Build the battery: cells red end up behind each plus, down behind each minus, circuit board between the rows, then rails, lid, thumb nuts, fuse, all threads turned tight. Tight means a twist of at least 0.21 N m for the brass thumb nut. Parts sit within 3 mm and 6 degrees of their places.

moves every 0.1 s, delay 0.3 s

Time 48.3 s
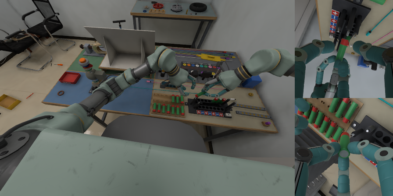C559 R587610326463593503592537487013t500486646i513508645m488507646e639538263 L555610329561578484463546581033t500524647i521488647m478487647e457592322

R526525502499500484500 L491519508523539510500
R515528500499500492500t500515492 L491519508523539509500
R507523498 L491519507523539509500
R503516498e497507507 L491520507522538509500
R500507498 L492523505519532508500
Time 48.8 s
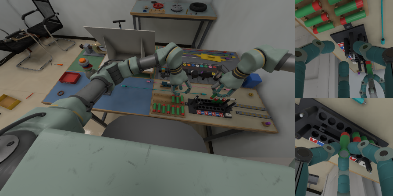C559 R605620329498600500599502486012t500486646i513508645m488506646e635534269 L551619333539591483510514598033t500524647i521488647m478488647e460579327

R499502499 L493526504514524506500
L496528501509514503500
L497528500504507502500
L498522499
L499514500
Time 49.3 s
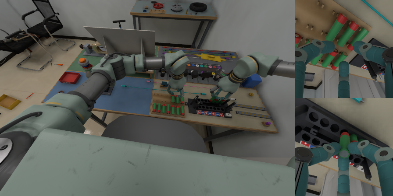C559 R607626329500600500599500486012t500486646i513508645m488506646e634537271 L548630336521598496557491582033t500524647i521488647m478488647e465571329

Ri484488490 L499506499
hold
hold
hold
R498499499 L499502499
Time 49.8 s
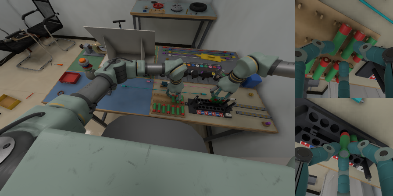C559 R607626329500600500599500486012t500486646i513508645m488506646e634537271 L548638336520598497560490579033t500524647i521488647m478488647e466575328

R498501499 L499507500
R497504499 L499512500
R498506499 L499514500
R498506499 L499513499e502514494
R499506499 L499510499t500495500i496503500m504502500e502511495
R499507499 L499506499i495503500m505503500
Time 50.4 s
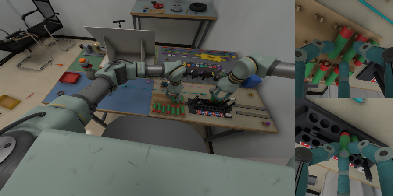C559 R606627329500600500599500486012t500486646i513507645m488506646e634537271 L548641337520598497560490579033t500524647i521488647m478488647e466577327

R499508499 L500504499t500494500m505503500
R499508499 Lt500494500i495503500m505503500
R499507499t500516492i484488489m517488489 L501501499t500494500i499500500m505503500
R500506499 Lt500494499m505503499
L501500499t500493499m506503499
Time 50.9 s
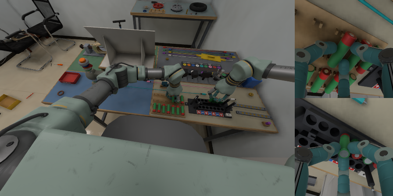C559 R606632329500600500599500486012t500486646i513507645m488506646e634540273 L548646337520598497560490579023t500519647i518489647m483490647e467581325

L501501498t500493499m506503499
Lm505503500
R499499499 Lt500493499m505503500
Lt500493499i497502499m505503499
Lt500493499m506504499
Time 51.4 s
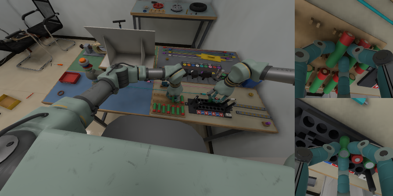C559 R606634329500600500599500486012t500486646i513507645m488506646e634541273 L549646337520598497560490579017t500513648i520488648m489493647e468580325

Lm505503499
L499502499t500493496i490506496m508504496
Lt500488493i484510492m513507491
Lt500485491i479512490m517509488
Rt500512494i488490493m513492493 Li480512490
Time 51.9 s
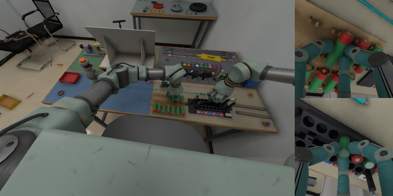C559 R606634329500600500599500486012t500486646i513507645m488506646e634541273 L549646337520598497560490579012t500509648i521487648m492496648e468580325

Rt500504498i496497498m505497498 L499499498m515507490
Rt500499500i501500500m499500500 L499496498500500499500t500487492
Rt500498500i502501500m498501500 L499491498501502498500
R498498499 L498484499503506497500t500489494i483511492m512506492
R498496499 L499476499507514494500t500491495i485510493m510504494
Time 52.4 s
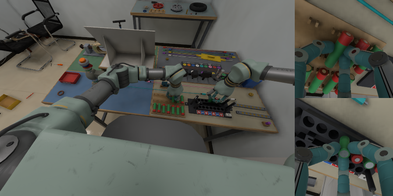C559 R607633329500600500599500486014t500485646i514508646m487507646e634541273 L549646337520598497560490579009t500508647i520487647m494498646e468580325

R498492499t500497500i503502500m497501500 L499471498512523491500
R497483499t500493500i506503500m494504500 L501467495516531488500
R493472499501500502500m494504500 L503465490518536486500t500490494i484511492m512505492
R485460496501500508500t500495500 L507466485518539485500t500488494i482512491m513506492
R477452493502500517500i502501501 L510468482519539484500t500487493i480513490m515507490
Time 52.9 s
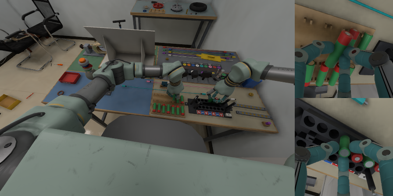C559 R606631329500600500599500486022t500481646i517510646m484508646e634540272 L549636336530595504576473559009t500508646i520487647m494498646e461576328

R469448489504500527500 L512469480519539484500
R463448486505500534500 L513469480519539484500
R459450485505500538500m499501500 L514469481519539485500i481513490
R458454485505500538500 L513471481518538485500
R461466489504500532500 L511475484516533487500
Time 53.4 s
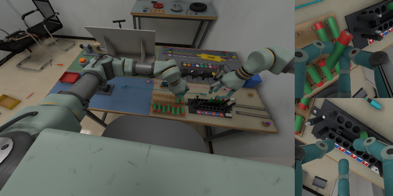C559 R595611326470595505594530487032t500476646i522512647m480511646e640537260 L555621329556583504583445494009t500508646i520487647m494498645e452572330

R465481492503500525500e503511492 L508479487513527489500
R471498496502500515500 L505485491509517493500t500489494i483512491m512505492
R477509499 L502492495504509496500t500491495i486510493m510504494
R485512499500500502500 L500497497501504498500
R491508499
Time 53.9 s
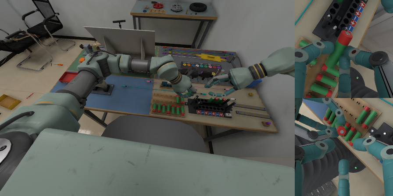C559 R578597322432573509572568490033t500476646i522512647m479512646e643542252 L560611322569572492558439446009t500508646i520487647m494498645e450569332

R496503499
hold
hold
hold
R497501500
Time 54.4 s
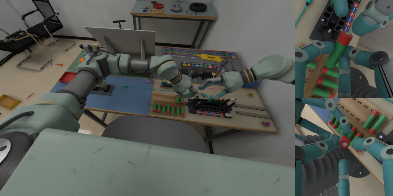C559 R573601322430571509570571490033t500476646i522512647m479512646e642544253 L561610321570571490553439442009t500508646i520487647m494498645e450569331

R494504500500500501500
R490507501499499501500
R489509501498499502500t500503500i496498500m503498500
R489508501t500504500i495498500m504498500
R491506501i495498500
R494503500t500504501i495497500m504498501 L499498499
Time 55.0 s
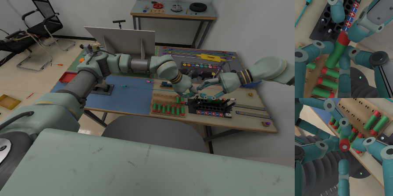C559 R571604323429570508569572490032t500476646i521512647m479512646e642545256 L561610321570571490554439442009t500508646i520487647m494498645e449569331

Rt500504501i495497500m504498501
Rt500504500i495497500m504498500
Rt500506500i495497500m505497500
Rt500506500i499500500m505497500
Rt500501500i500500499m505497500 Lt500493496i489508495m508503495
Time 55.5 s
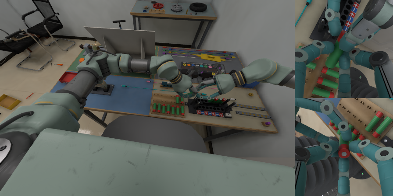C559 R569606323428569508568572489018t500483647i514508647m485509647e641546258 L561610321570571490554439442009t500508646i520487647m494498645e450569331

Rt500504497i493495496m506497496 Lt500498499i496503499m503501499
Rt500509494i484490491m512492492 Lt500501500i501500500m499500500
Rt500513493i482489490m514492490 Lt500502500i502499500m498499500
Rt500512494i483491491m513492492 Lt500503500i502498500m497498500
Ri484491491 Lt500504500i503498500m496497500
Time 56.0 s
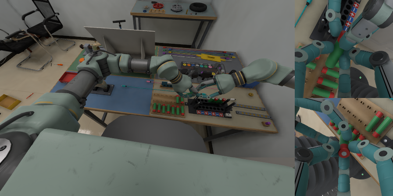C559 R569606323428569508568572489014t500485647i513507647m488507647e641546257 L561610321570571490554439442011t500509647i521486648m493498646e450569331

Lt500516499i508496499m486491500
Lt500515500i505498499m488491501
Li502501499
Lt500506501i497503500
Li495504500
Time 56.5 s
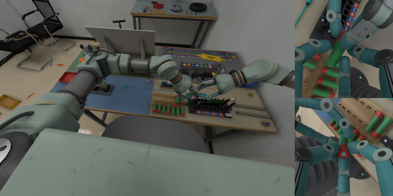C559 R569606323428569508568572489013t500485646i513507647m488507646e641546258 L561610321570571490554439442032t500521646i527483647m483491646e449569331

Ri484490491 L499499499i494504499
hold
Li498502500
hold
Lt500499500
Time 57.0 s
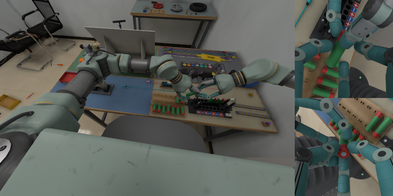C559 R569606323428569508568572489013t500485646i513507647m488507646e641546258 L561610321570571490553439442035t500526647i522487646m479488646e449569331

hold
L497497499i499500500
R501499499500500498500 L495495500500499500500
R508500501499500492500 L491492501499497501500t500499500i498501499
R518503504498500484500 L488491502497493503500t500499500i499500499
R530506508497500474500 L488496505493484506500
R539509510497500466500e488472524 L491504507488475510500
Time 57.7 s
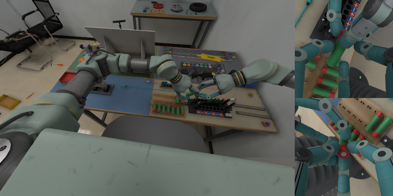C559 R569606323429570507569571489013t500485646i513507647m488507646e641546258 L560609322570571490554439442034t500526647i521487647m479488646e448568332

R545510512496500461500t500513494i483490490m514492492e484467529 L496512509484468513500
R546511512496500461500t500514493i481489489m516491491e481468531 L499516510482464515500
R542514510497500466500t501516492i480487487m518490489e481481531 L499518511481461515500
R534519507498500472500i479487486m519490488e485496526 L499519512481460516500
R523525503498500482500e491510519 L499519512481460516500
